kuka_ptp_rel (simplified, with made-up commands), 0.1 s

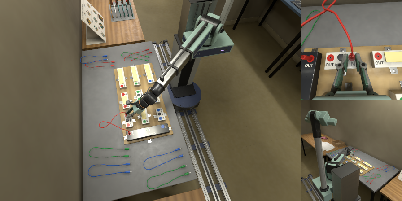R joints 50 80 132 126 -36 -50 56, 499 -703 60, -1 -69 -72, -100 1 0, 21. Torso joints 705. Base. Camera 1033 -663 1096, -50 12 -86, 22 98 0

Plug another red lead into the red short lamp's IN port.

PTP_REL {A1 -0.08, A2 0.23, A3 -1.2, A4 -1.2, A5 0.06, A6 -0.21, A7 -0.08}
GRIP(26.8)
